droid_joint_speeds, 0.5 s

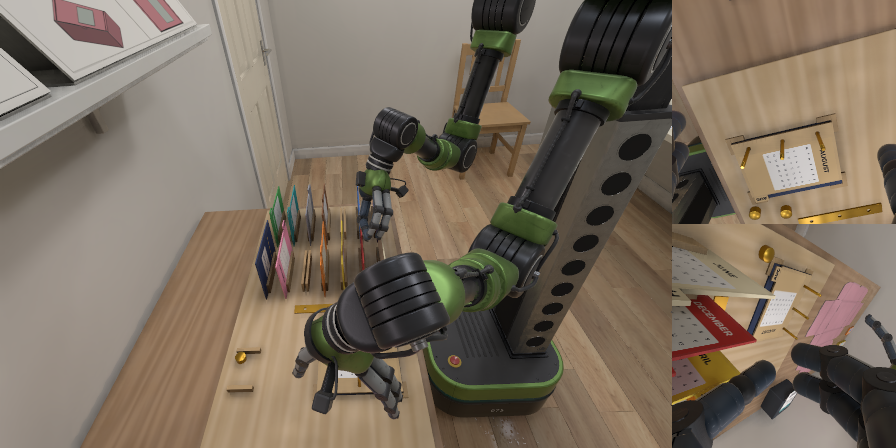R joints -45 17 111 -7 -98 -62, 461 229 976, 14 80 -58, -48 57 67, 11, tips 0 -15 146, 12 14 146, -12 13 147. L joints 44 31 95 37 -103 132, 527 558 963, 0 -2 -100, 94 -35 0, 126, tips 0 75 145, 12 -74 147, -12 -74 147. Torso joints 583. Base. Camera 505 800 1452, 4 -79 -62, -100 0 -7

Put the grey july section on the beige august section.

[0.68, 0.03, -0.03, 0.41, 0.26, -1.50, 0.92, 0.000, 0.000, 0.000, 0.000, 0.000, 0.000, 0.000, 0.000, 0.000, 0.00, 0.00, 0.00, 0.00, 0.00, 0.00, 0.00, 0.000, 0.000, 0.000, 0.000, 0.000, 0.000, 0.000, 0.000, 0.000, 0.000, 0.000, 0.000, 0.000]
